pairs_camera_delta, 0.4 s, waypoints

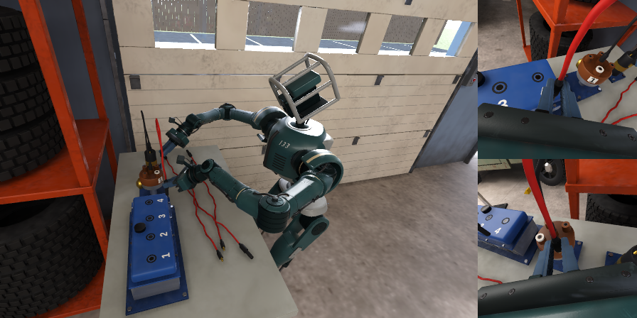R -352 -30 1169, -63 73 -26, -72 -42 55, 14. L -279 96 979, -87 28 41, 24 -50 83, 12. Base. Camera 839, 8 -84 -54

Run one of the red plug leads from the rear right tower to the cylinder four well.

R: position x=-30 y=+1 z=-5 grip=-14 | L: position x=-55 y=+12 z=-20 grip=-12 | base forward=+0 left=+0 turn_left=+0.0
